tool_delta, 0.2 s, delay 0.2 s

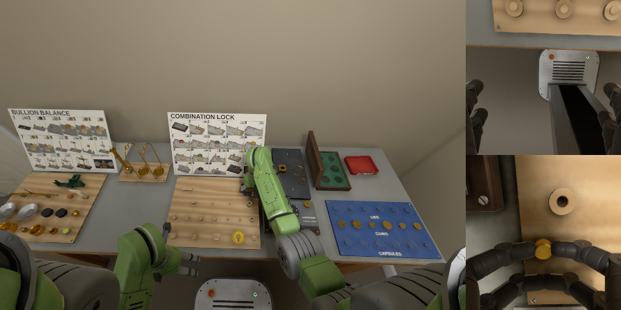R 91 785 395, 0 100 0, -100 0 3, 12, tips 18 -13 131, 18 14 131, -18 5 129, -18 -5 128. L -183 670 87, 0 100 0, 100 0 -2, 126, tips 18 74 147, 18 -74 147, -18 -74 147, -18 74 147. Base. Camera 790, 0 79 61, 100 0 0

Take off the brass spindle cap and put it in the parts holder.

R500500505500500500489t500521483i500467473m500472475r500528475 L500500500 B500500500
